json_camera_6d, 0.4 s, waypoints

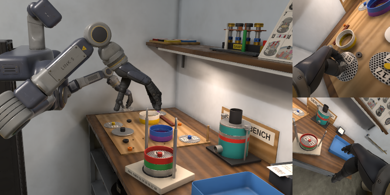R -28 26 879, -2 97 24, 97 -4 24, 96, tips 15 -12 123, 21 106 124, 4 106 125, -13 107 122, -28 104 102. L -133 53 1860, -2 97 24, -100 -2 0, 12, tips 15 -34 124, 21 -61 125, 4 -60 125, -13 -55 122, -28 -57 109. Base. Camera 589, 2 -97 -24
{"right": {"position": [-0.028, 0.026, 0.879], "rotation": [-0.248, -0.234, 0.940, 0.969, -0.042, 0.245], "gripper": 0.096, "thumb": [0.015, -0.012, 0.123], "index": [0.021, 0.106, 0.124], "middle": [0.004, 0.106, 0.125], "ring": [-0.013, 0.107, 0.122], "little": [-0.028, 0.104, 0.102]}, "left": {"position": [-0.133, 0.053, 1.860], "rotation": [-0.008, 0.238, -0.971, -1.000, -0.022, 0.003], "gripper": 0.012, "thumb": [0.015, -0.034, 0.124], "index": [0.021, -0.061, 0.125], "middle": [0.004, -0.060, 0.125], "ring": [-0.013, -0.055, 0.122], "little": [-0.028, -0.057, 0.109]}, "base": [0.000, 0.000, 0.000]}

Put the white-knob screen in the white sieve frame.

{"right": {"position": [-0.029, 0.026, 0.879], "rotation": [-0.248, -0.235, 0.940, 0.969, -0.043, 0.245], "gripper": 0.096, "thumb": [0.015, -0.012, 0.123], "index": [0.021, 0.106, 0.124], "middle": [0.004, 0.106, 0.125], "ring": [-0.013, 0.107, 0.122], "little": [-0.028, 0.104, 0.102]}, "left": {"position": [0.000, 0.053, 1.812], "rotation": [-0.007, 0.239, -0.971, -1.000, -0.020, 0.002], "gripper": 0.000, "thumb": [0.017, -0.047, 0.120], "index": [0.020, -0.052, 0.122], "middle": [0.004, -0.057, 0.124], "ring": [-0.013, -0.055, 0.122], "little": [-0.028, -0.057, 0.109]}, "base": [0.000, 0.000, 0.000]}
